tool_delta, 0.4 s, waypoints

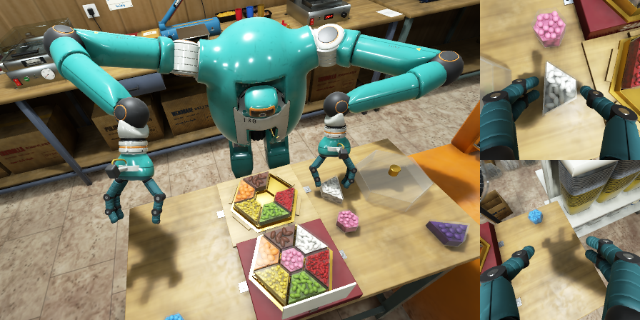R -287 489 305, -8 76 -64, -99 0 12, 80, tips 0 -49 146, 12 48 147, -12 48 147. L 227 631 480, -2 89 -45, -100 0 4, 63, tips 0 40 145, 12 -40 147, -12 -40 147. Camera 683, -7 72 69, 100 9 0

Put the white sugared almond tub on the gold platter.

R500500500t500501500i500500500m500500500 L495500511500500500484t500491500i500508500m500508500
